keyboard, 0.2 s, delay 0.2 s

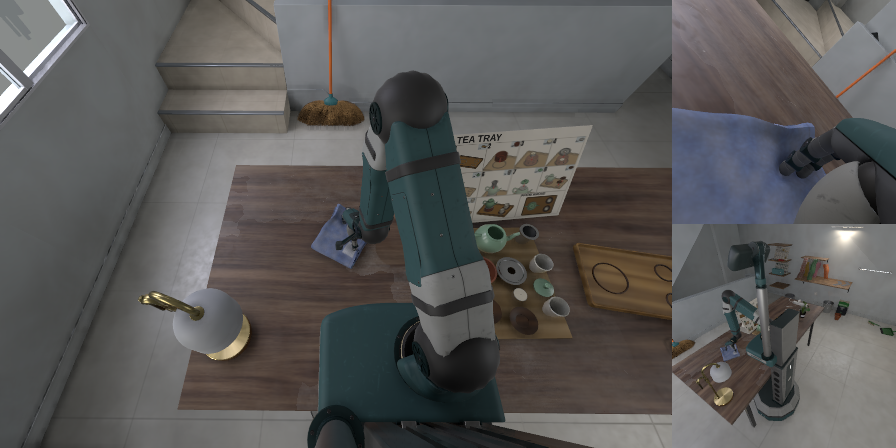R 47 823 443, 0 100 -2, -26 2 96, 93, tips 18 -7 123, 21 96 127, 3 107 125. Base. Head 0 60. Camera 848, 0 87 50, 100 0 0

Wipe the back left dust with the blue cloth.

> d49 r1 s1 e7 x2
